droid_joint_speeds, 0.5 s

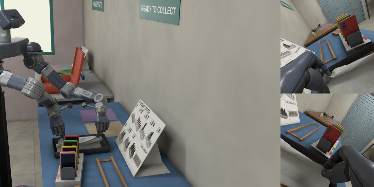R joints 13 81 -126 100 42 -105 162, 457 -162 77, 31 -17 -94, 49 -82 31, 0, tips 15 38 125, 16 53 126, 6 45 63, -10 43 56, -22 42 51. L joints 2 53 -42 41 81 -52 -52, 625 -73 78, 0 -35 -94, -48 82 -31, 0, tips 9 -42 122, 17 -51 123, 7 -45 63, -10 -43 56, -22 -42 51. Torso joints 607. Base. Camera 1176 -1644 820, -19 94 -28, 98 21 4

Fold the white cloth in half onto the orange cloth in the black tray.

[0.01, 0.02, 0.09, 0.05, 0.05, -0.01, -0.03, 1.00, 0.000, 0.000, 0.000, 0.000, 0.000, 0.000, 0.000, 0.000, 0.000, 0.000, 0.000, 0.000, 0.000, 0.000, 0.000, 0.09, 0.00, -0.07, 0.15, -0.12, -0.09, 0.19, 1.00, 0.000, 0.000, 0.000, 0.000, 0.000, 0.000, 0.000, 0.000, 0.000, 0.000, 0.000, 0.000, 0.000, 0.000, 0.000, 0.000, 0.000, 0.000, 0.000]
